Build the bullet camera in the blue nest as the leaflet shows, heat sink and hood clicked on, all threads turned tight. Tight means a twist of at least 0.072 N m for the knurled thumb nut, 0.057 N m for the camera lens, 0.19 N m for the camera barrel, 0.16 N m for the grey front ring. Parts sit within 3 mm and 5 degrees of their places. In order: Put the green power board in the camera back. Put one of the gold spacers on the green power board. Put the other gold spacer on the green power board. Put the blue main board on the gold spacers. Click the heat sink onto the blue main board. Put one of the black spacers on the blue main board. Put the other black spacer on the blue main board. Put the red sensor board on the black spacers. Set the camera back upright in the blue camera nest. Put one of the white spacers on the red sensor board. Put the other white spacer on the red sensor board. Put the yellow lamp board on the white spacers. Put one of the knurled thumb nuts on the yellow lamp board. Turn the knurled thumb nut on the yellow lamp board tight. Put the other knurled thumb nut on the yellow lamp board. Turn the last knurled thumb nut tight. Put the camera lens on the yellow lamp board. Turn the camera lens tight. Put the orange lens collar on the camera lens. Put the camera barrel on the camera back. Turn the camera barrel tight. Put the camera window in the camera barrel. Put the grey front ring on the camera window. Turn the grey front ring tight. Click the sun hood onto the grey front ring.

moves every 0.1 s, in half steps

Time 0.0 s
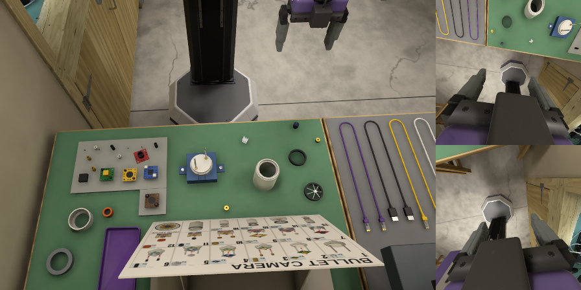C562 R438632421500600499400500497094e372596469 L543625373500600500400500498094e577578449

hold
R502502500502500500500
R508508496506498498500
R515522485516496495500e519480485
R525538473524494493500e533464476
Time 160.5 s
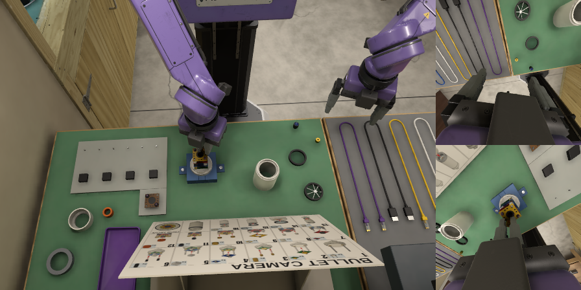C562 R489673337500600500412500548011e453561386 L576658350500600500406500534094e626577413

R498500500500658502500
R500500500500658500500
R500500500498658500500e561496527
R500500500498660500500e545498520
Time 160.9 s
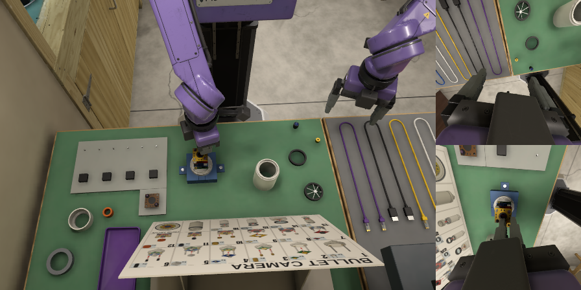C562 R489673337500600500482500598011e464559391 L576658350500600500406500534094e626578413

R500500500500652502500e533500514
R500500500500610500500
R498500500500562500500
hold
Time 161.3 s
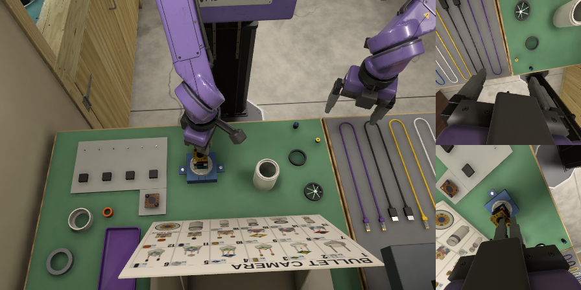C562 R489673337500600500540500592011e468559393 L576658350500600500406500534094e626578413

hold
hold
hold
R500500500500454500510
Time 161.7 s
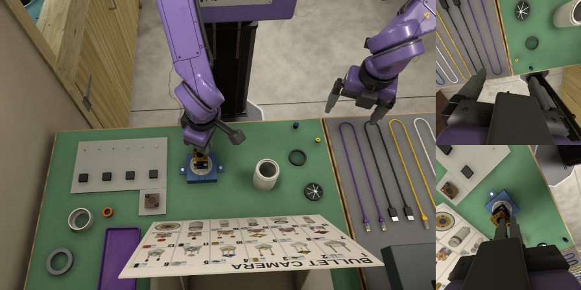C562 R489673337500600500541500591011e468559393 L576658350500600500406500534094e626578413

R500498500500408500500
R502498500500368500500
R500498498500356500500e434506471
R500500498500352500500
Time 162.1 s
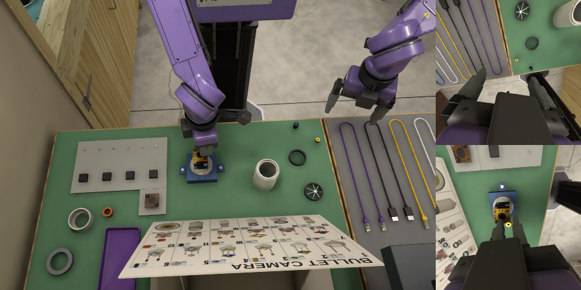C562 R489673337500600500473500596021e462559390 L576658350500600500406500534094e626578413

R500500500500352500500
R500500500500350500500e428518472
R500500500500350500500
R500500500500350500500
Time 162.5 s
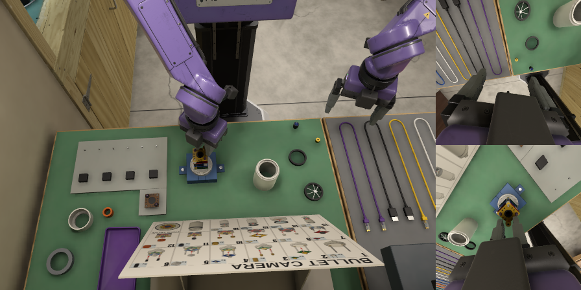C562 R489673337500600500410500544021e450562385 L576658350500600500406500534094e626578413

R500500500500352500500e428532472
R500500500500352500500
R500500500500352498500
R498500500500350498500
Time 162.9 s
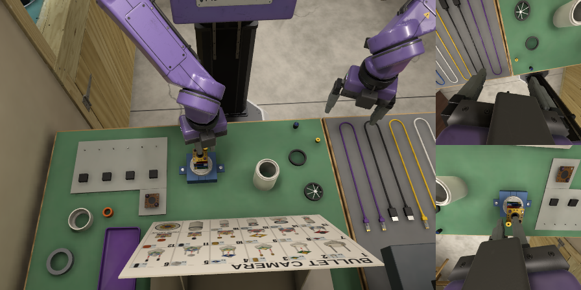C562 R489673337500600500404500474021e439567381 L576658350500600500406500534094e626578413

R498500500500350500500e439548477
R498500500500350500500
R500500500500352500500
R500500500500352500500e453552482
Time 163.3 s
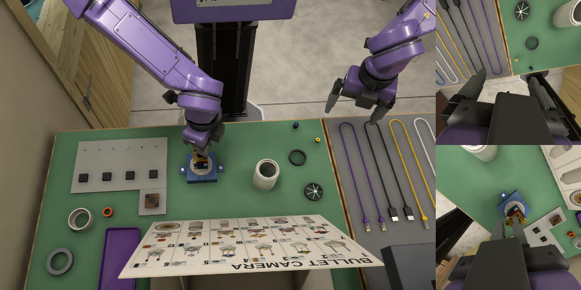C562 R489673337500600500455500411021e430575378 L576658350500600500406500534094e626578413

R500500500500352500500
R500500500500350500500
R500500500500350498500e463552488
R500500500500350498500
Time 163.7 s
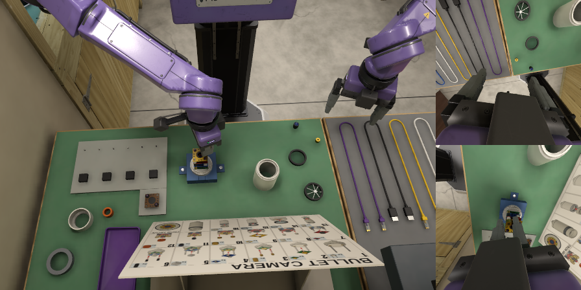C562 R489673337500600500546500411021e424583375 L576658350500600500406500534094e626578413

R500500500500352498500
R500500500500352500500e474548491
R500500502500352500500
R500500502500350500500
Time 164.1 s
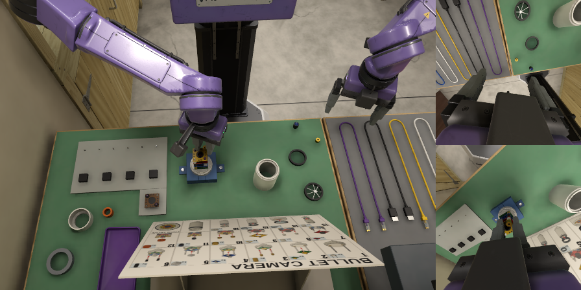C562 R489672337500600500593500464021e419590374 L576658350500600500406500534094e626577413

R500502500500366498488e484542495
R500502500500442500500
R500502500500532500500e500496502
R500502498498604500500
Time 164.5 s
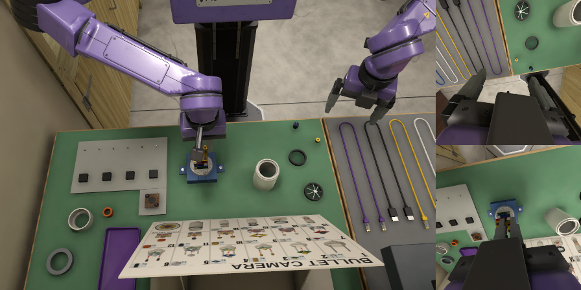C562 R489673337500600500600500500011e418594373 L576658350500600500406500534094e626578413

R500502498498638500500e516462505
R498502500500648500500
R498502500500650500500
R498502500500650500500e526454509
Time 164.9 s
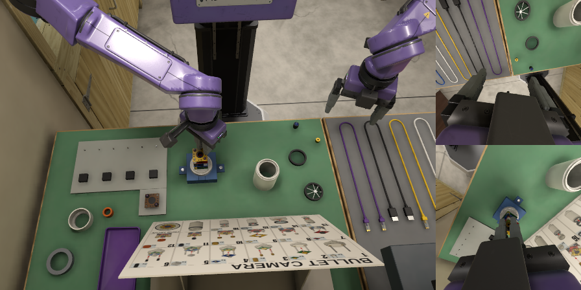C562 R489673337501600500576499435011e420587374 L576658350500600500406500534094e626578413

R498502500500650502500
R498502500502650502500
R498502500502650502500e539452510
R498502500500650500500
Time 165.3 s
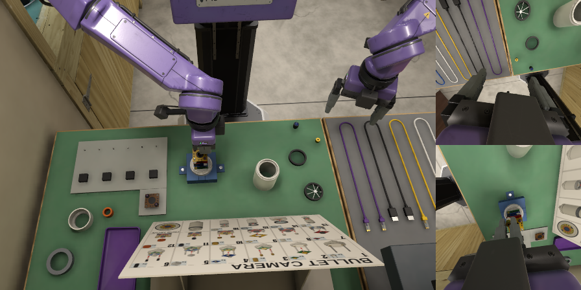C562 R489673337500600500503500400011e426579376 L576658350500600500406500534094e626578413

R498502500500650500500
R498502500500650500500e547452518
R498502500500650500500
R498502500500650500500e555458519
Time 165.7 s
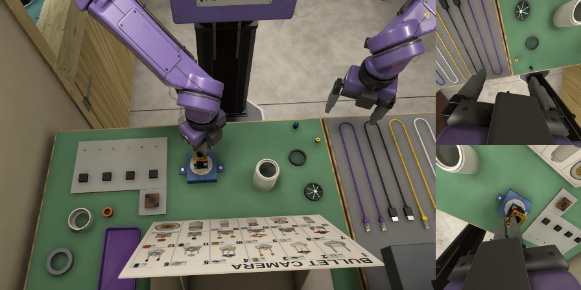C562 R489673337500600500428500431011e433571379 L576658350500600500406500534094e626578413

R498502500500650502500
R498500500500650500500
R500500500500650500500e565466525
R500500498500648500500
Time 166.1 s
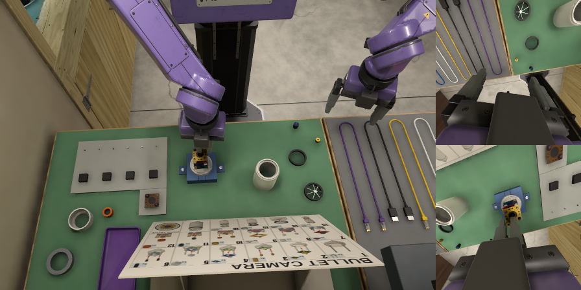C562 R489673337500600500402500518011e443564383 L576658350500600500406500534094e626578413

R500500498500648500500
R500500498500648500500
R500500500500650500500e569480526
R500500500500650500500
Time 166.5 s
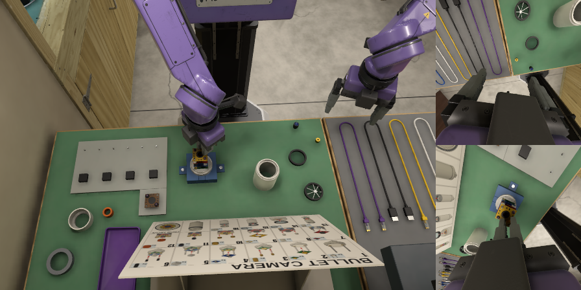C562 R489673337500600500447500585011e454561387 L576658350500600500406500534094e626578413

R500500500500650500500
R500500500500648500500
R500500498500640500500
R500500498500602500500e543500518
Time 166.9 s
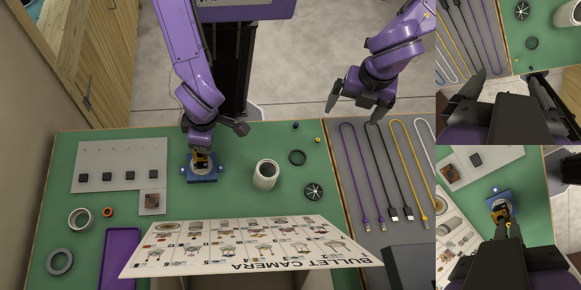C562 R489673337500600500525500597011e465559392 L576658350500600500406500534094e626578413

R500500498500558502500
hold
hold
R498500500
hold
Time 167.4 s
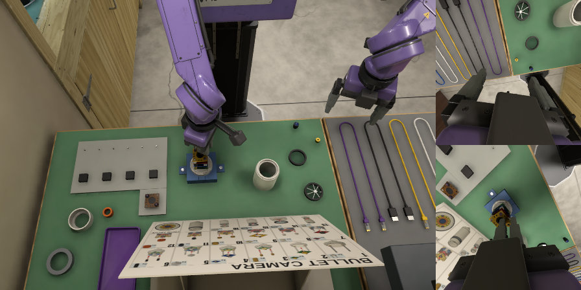C562 R489673337500600500541500591011e469559393 L576658350500600500406500534094e626578413

R498500500498474500509
R500500500500430500500
R500500500500388500500
R500500500500364500500e435504473
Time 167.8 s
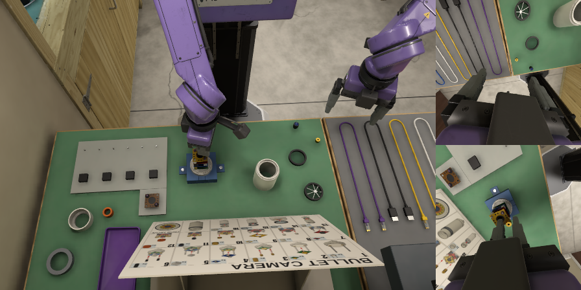C562 R489673337500600500513500599020e465559391 L576658350500600500406500534094e626578413

R500498500500354498500
R500500500500352498500
R498500500500352500500
R498500500500350500500e428522472
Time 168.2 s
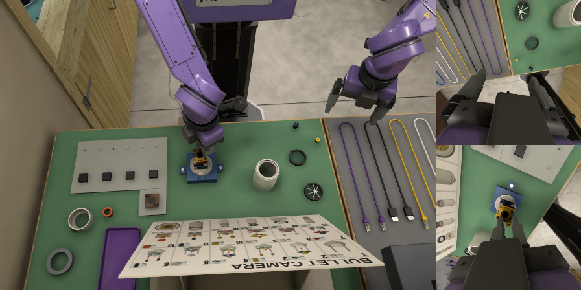C562 R489673337500600500436500577020e454561387 L576658350500600500406500534094e626578413

R500500500500350500500
R500500500500350500500
R500500500500352500500e430534472
R500500500500352500500
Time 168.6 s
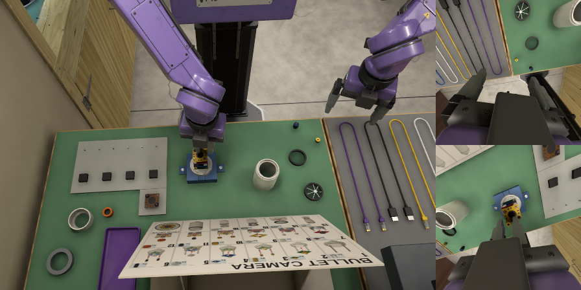C562 R489673337500600500400500504020e443565382 L576658350500600500406500534094e626578413

R500500500500352500500
R500500500500352500500e439546477
R500500500500352500500
R500500500500352500500
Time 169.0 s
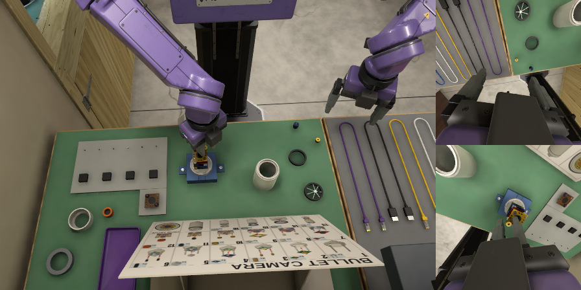C562 R489673337500600500430500429020e433572378 L576658350500600500406500534094e626578413

R498500500500350500500e449552483
R500500500500350498500
R500500500500350498500
R500500500500352500500e463552488
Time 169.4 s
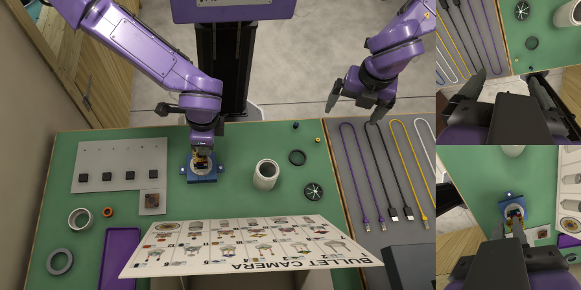C562 R489673337500600500506500400020e425580376 L576658350500600500406500534094e626578413

R500500500500352500500
R500500500500350500500
R500500500500350500500e474548491
R500500500500350498500
